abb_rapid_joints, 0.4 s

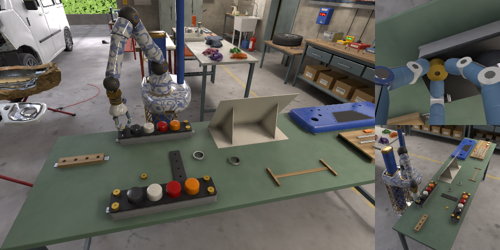R joints 49 27 9 123 -3 31 -81, 358 -238 67, 3 4 -100, 73 68 5, 19, tips 0 -19 147, 16 9 147, -13 7 146. Torso joints 586. Base. Camera 1300 -68 700, -81 16 -57, 19 98 1
MoveAbsJ [48.6,27.5,9.4,122.5,-2.9,30.6,-80.6], vmax, fine, tool0;
g_MoveTo 18.8;
Set_thumb [0.0,-18.7,146.7];
Set_index [15.9,8.9,146.9];
Set_middle [-13.5,7.2,146.4];
Set_torso [585.6];
Set_base [0.0,0.0,0.0];

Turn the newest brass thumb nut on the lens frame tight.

MoveAbsJ [36.6,27.2,-4.3,122.3,9.3,31.6,-36.5], vmax, fine, tool0;
g_MoveTo 4.4;
Set_thumb [0.0,-6.6,141.1];
Set_index [2.3,0.9,139.6];
Set_middle [-0.1,0.6,139.4];
Set_base [0.0,0.1,0.0];
